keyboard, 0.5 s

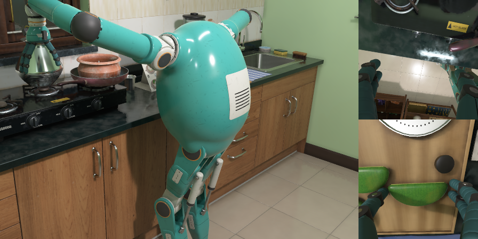R 254 636 2406, 1 100 -1, -74 1 68, 108, tips 0 -63 146, 12 62 146, -12 63 147. L -501 363 1463, 0 100 0, 59 0 81, 126, tips 0 75 145, 12 -74 147, -12 -74 147. Base. Camera 661, 1 36 93, 100 -3 0

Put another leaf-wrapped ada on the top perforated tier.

R> f1 x1 middle 0 1 -1
